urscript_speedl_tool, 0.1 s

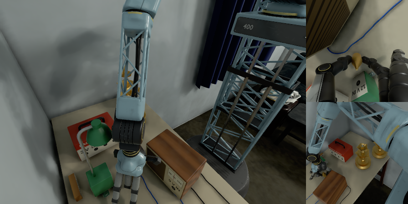R -56 607 297, 0 100 0, -20 0 -98, 25, tips 0 -26 175, 30 109 170, 0 22 178, -30 115 165. Camera 1415, 2 61 80, 100 -4 0

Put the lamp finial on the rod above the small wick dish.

speedl(in_tool([0.044, -0.008, -0.212, -0.01, -0.01, -0.71]), a=5)
rq_move(238)
set_thumb([0.000, 0.000, 0.000])
set_index([0.000, 0.000, 0.000])
set_middle([0.000, 0.000, 0.000])
set_ring([0.000, -0.024, 0.012])
